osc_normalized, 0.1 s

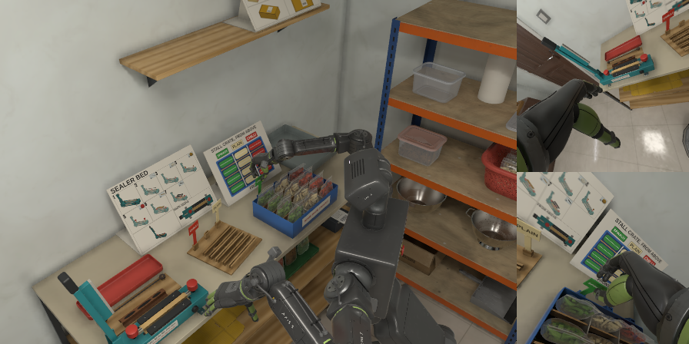R 540 -397 186, 12 -3 -99, 93 -34 13, 21, tips 15 28 124, 24 65 126, 6 65 125, -9 40 64, -21 40 59. L 308 359 345, 0 0 -100, -100 0 0, 96, tips 15 12 123, 21 -106 124, 4 -106 125, -13 -107 122, -28 -104 102. Base. Camera -59 1019 1361, 31 -74 -60, -93 -37 -4

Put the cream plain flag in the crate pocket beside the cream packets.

[0.006, 0.009, 0.069, 0.000, 0.000, 0.000, 0.55, 0.000, 0.000, 0.000, 0.000, 0.000, 0.000, 0.000, 0.000, 0.000, 0.000, 0.000, 0.000, 0.000, 0.000, 0.000, 0.000, 0.000, 0.000, 0.000, 0.000, 0.000, -1.00, 0.000, 0.000, 0.000, 0.000, 0.000, 0.000, 0.000, 0.000, 0.000, 0.000, 0.000, 0.000, 0.000, 0.000, 0.000, 0.000, 0.000, 0.000]
